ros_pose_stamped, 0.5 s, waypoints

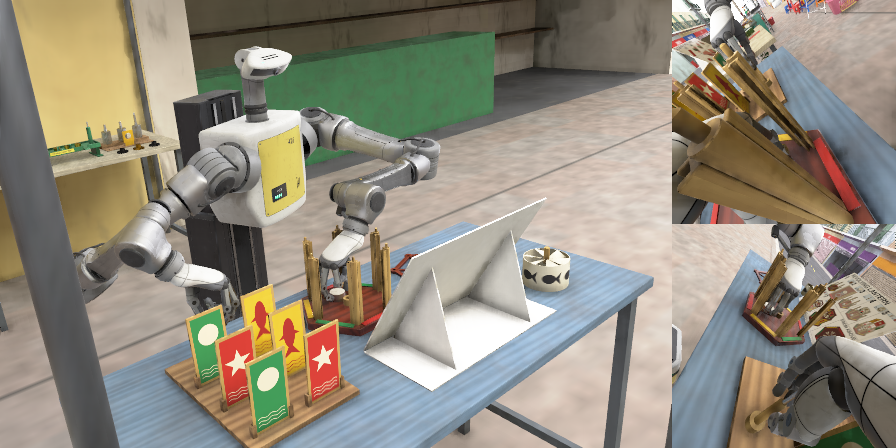R 282 -555 93, 5 3 -100, 70 71 6, 17, tips 16 34 135, 25 69 135, 6 66 136, -11 44 71. L 411 -262 39, 0 0 -100, 30 95 0, 42, tips 13 -19 134, 26 -77 136, 7 -78 136, -11 -41 67. Base. Camera 1072 -1432 728, -45 82 -36, 89 46 -7
right_pose: {position: {x: 0.2818, y: -0.5551, z: 0.0927}, orientation: {x: 0.377, y: 0.926, z: 0.022, w: 0.020}}
right_gripper: {position: 0.0172}
right_thumb: {thumb_x: 0.0158, thumb_y: 0.0339, thumb_z: 0.1345}
right_index: {index_x: 0.0254, index_y: 0.0685, index_z: 0.1355}
right_middle: {middle_x: 0.0064, middle_y: 0.0662, middle_z: 0.1358}
right_ring: {ring_x: -0.0108, ring_y: 0.0435, ring_z: 0.0713}
left_pose: {position: {x: 0.4110, y: -0.2623, z: 0.0388}, orientation: {x: 0.153, y: 0.988, z: 0.001, w: 0.002}}
left_gripper: {position: 0.0422}
left_thumb: {thumb_x: 0.0133, thumb_y: -0.0188, thumb_z: 0.1343}
left_index: {index_x: 0.0261, index_y: -0.0765, index_z: 0.1359}
left_middle: {middle_x: 0.0065, middle_y: -0.0779, middle_z: 0.1358}
left_ring: {ring_x: -0.0110, ring_y: -0.0406, ring_z: 0.0673}
base: {forward: 0.0000, left: 0.0000, turn_left: 0.000}

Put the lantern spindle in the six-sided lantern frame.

right_pose: {position: {x: 0.2817, y: -0.5547, z: 0.0890}, orientation: {x: 0.378, y: 0.926, z: 0.021, w: 0.021}}
right_gripper: {position: 0.0000}
right_thumb: {thumb_x: 0.0176, thumb_y: 0.0437, thumb_z: 0.1345}
right_index: {index_x: 0.0255, index_y: 0.0588, index_z: 0.1356}
right_middle: {middle_x: 0.0065, middle_y: 0.0544, middle_z: 0.1349}
right_ring: {ring_x: -0.0108, ring_y: 0.0435, ring_z: 0.0714}
left_pose: {position: {x: 0.4109, y: -0.2620, z: 0.1153}, orientation: {x: 0.153, y: 0.988, z: 0.001, w: 0.002}}
left_gripper: {position: 0.0501}
left_thumb: {thumb_x: 0.0130, thumb_y: -0.0176, thumb_z: 0.1343}
left_index: {index_x: 0.0261, index_y: -0.0842, index_z: 0.1359}
left_middle: {middle_x: 0.0065, middle_y: -0.0839, middle_z: 0.1358}
left_ring: {ring_x: -0.0110, ring_y: -0.0431, ring_z: 0.0716}
